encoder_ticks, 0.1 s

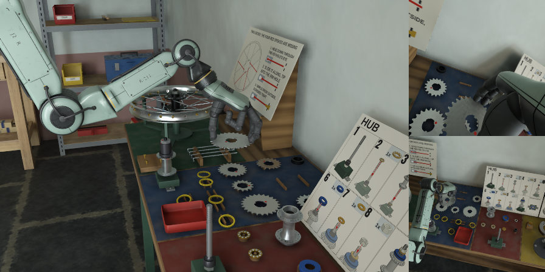R joints -9 13 104 -17 -83 26, 653 51 153, 2 0 -100, 94 -34 2, 87, tips 19 0 149, 31 105 151, 8 109 150, -14 51 67. Torso joints 755. Base. Camera 402 -979 586, 15 91 -38, 99 -16 -1
1941,2199,3227,1851,1107,2349,87,19,0,149,31,105,151,8,109,150,-14,51,67,755,0,0,2048

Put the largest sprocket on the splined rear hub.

1899,2153,3320,1797,1028,2413,72,20,17,150,31,99,151,8,99,150,-14,51,67,755,0,0,2048
